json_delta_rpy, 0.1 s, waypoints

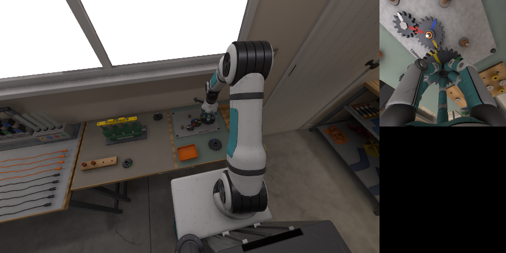R 573 -75 82, 0 0 -100, -1 -100 0, 21, tips 0 -18 146, 18 -5 146, 11 15 146, -11 15 146, -17 -5 146. Base. Head -12 56. Camera 14 171 854, 54 -12 -83, -21 -98 0

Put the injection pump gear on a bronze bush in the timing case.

{"arm": {"position": {"x": 1.8, "y": -6.1, "z": -0.9}, "rotation": {"roll": -0.6, "pitch": -0.3, "yaw": 0.6}, "grip": 0.04, "thumb": {"thumb_x": 0.0, "thumb_y": 16.9, "thumb_z": -9.5}, "index": {"index_x": -24.2, "index_y": 9.7, "index_z": -16.1}, "middle": {"middle_x": -17.1, "middle_y": -22.1, "middle_z": -18.0}, "ring": {"ring_x": 18.3, "ring_y": -20.5, "ring_z": -17.1}, "little": {"little_x": 24.9, "little_y": 8.7, "little_z": -17.1}}, "base": {"forward": 0.1, "left": -0.6, "turn_left": 0.0}, "head": {"pan": -1.0, "tilt": 0.0}}
